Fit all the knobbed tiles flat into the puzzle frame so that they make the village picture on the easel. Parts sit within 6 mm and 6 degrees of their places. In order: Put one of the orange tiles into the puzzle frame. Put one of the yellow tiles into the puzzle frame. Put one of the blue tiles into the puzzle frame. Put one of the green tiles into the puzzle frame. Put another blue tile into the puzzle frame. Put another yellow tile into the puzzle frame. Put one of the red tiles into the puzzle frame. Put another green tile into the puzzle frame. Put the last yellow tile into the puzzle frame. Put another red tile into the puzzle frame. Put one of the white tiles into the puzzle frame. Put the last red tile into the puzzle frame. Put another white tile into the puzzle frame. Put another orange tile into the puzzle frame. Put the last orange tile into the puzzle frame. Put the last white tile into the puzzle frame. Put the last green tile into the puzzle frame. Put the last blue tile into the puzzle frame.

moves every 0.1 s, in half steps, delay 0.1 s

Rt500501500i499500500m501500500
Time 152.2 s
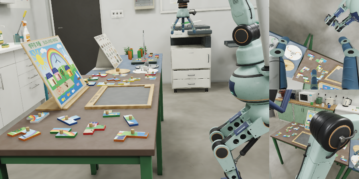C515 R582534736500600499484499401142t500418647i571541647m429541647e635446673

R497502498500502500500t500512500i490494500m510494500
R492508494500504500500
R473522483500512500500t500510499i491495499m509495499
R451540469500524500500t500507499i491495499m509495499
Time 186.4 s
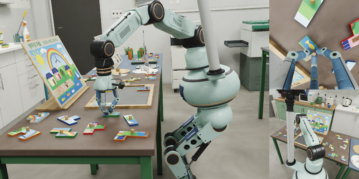C515 R471595529500600500407500463011t500487647i512507647m488507647e521501592

Rt500499500i496497500m500500499
Rt500504498i495497497m506497497
Rt500510494i488493492m514492492
Rt500513494i487493491m516491491
R500496500
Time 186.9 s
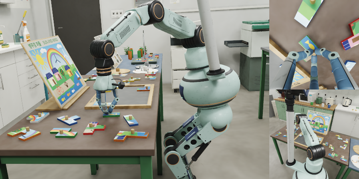C515 R471595529500600500407500463007t500489646i509505646m489506647e521501592

R500490500t500511494
R500474500m514491491
R500456500500498500500
R506452505500490500500
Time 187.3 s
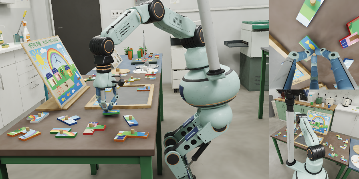C515 R471591529500600500407500463007t500489646i509505646m489507646e521499593

R519462514500476500500
R539478528500456500500
R558490542500434500500
R573496553500420500500t500511494i486493492m515490491
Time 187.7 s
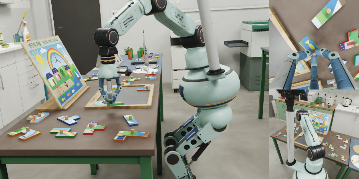C515 R477584534500600500420500440007t500489646i509505646m489507646e525490597

R579498558503416500500t500513493i485492490m517489489
R583500560503414500500t500514492i483490488m519488487
R581500559501414498500t500515492i482490488m520487487
R576500555501418498500
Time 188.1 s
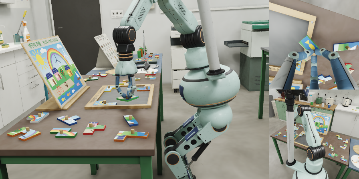C515 R494584547499600500472499404006t500490646i509505646m489506646e532473606

R568500549503424500500
R550508536503442500500
R528522520501466498500
R511530508501484498500t500513493i485492491m517489489
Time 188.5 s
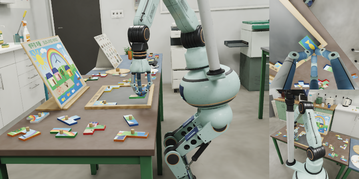C515 R507585556499600500522500402006t500489646i509505646m489506646e539464613

R503528502t500511494i488494493m514491491
R500520500
R500508500500500500500
Rm514490491
